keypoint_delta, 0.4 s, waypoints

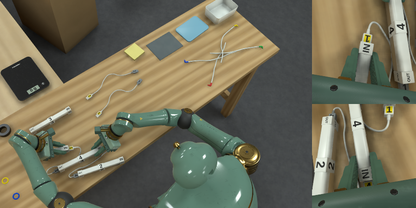R -185 1388 490, -60 72 -35, -50 0 87, 22. L -328 1381 492, 57 81 15, 25 0 -97, 22. Camera 1414, 5 88 46, 100 -6 0

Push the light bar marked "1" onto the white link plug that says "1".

R499499499491502520512502483 L500498500494500521504500481
